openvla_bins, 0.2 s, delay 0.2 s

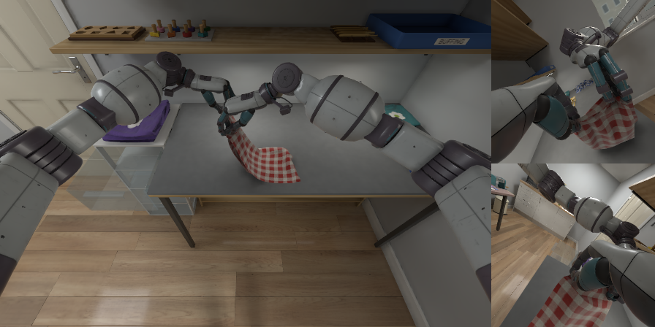R -46 -111 688, -26 63 73, -96 -22 -15, 0, tips 25 77 143, 30 89 154, 4 57 153. L -64 -208 760, 44 60 67, -90 30 32, 0, tips 23 -41 154, 29 -61 154, 10 -59 154. Base. Head 0 49. Camera 1494, 0 -66 -75

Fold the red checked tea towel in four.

113 138 139 128 132 124 0 128 128 128 128 128 128 128 128 128 112 138 139 128 125 130 0 128 128 128 128 128 128 128 128 128 128 128 128 128 128
